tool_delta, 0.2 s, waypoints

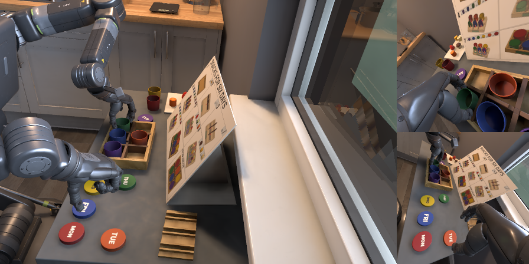R -176 500 467, 0 100 0, 60 0 80, 62, tips 15 8 124, 24 85 126, 6 85 126, -10 40 66, -21 39 59. L -208 588 888, -1 100 -2, -56 -2 -83, 47, tips 14 -13 124, 24 -75 125, 7 -75 126, -10 -43 56, -22 -42 51. Base. Camera 641, 5 56 82, 100 -8 0

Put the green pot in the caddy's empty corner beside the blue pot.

R500500500t500499500i500500500m500500500r500500500l500500499 L500500500500500500503t500501500i500499500m500499500r500500500l500500500 B500500500
